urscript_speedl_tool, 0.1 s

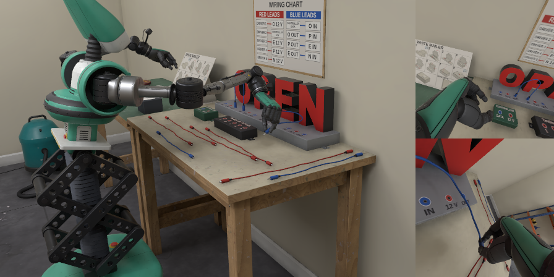R 201 494 1589, -23 93 -28, 75 -1 -67, 0, tips 14 36 124, 16 58 125, 7 44 63, -10 41 57, -22 41 52. L -192 326 2166, 58 71 -40, -56 0 -83, 11, tips 15 -28 124, 15 -65 126, 6 -43 75, -10 -40 66, -21 -40 59. Base. Camera 578, -2 31 95, 100 6 0

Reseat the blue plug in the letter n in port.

speedl(in_tool([0.027, 0.001, -0.079, 0.02, 0.71, -0.05]), a=5) # right
rq_move(255) # right
set_thumb([-0.004, -0.034, 0.014]) # right
set_index([-0.010, 0.038, 0.013]) # right
set_middle([0.000, 0.000, 0.000]) # right
set_ring([-0.004, 0.012, -0.013]) # right
set_little([0.000, 0.000, 0.000]) # right
speedl(in_tool([0.000, 0.000, 0.000, 0.00, 0.00, 0.00]), a=5) # left
rq_move(224) # left
set_thumb([0.000, 0.000, 0.000]) # left
set_index([0.000, 0.000, 0.000]) # left
set_middle([0.000, 0.000, 0.000]) # left
set_ring([0.000, 0.000, 0.000]) # left
set_little([0.000, 0.000, 0.000]) # left
set_base([0.000, 0.000, 0.00])
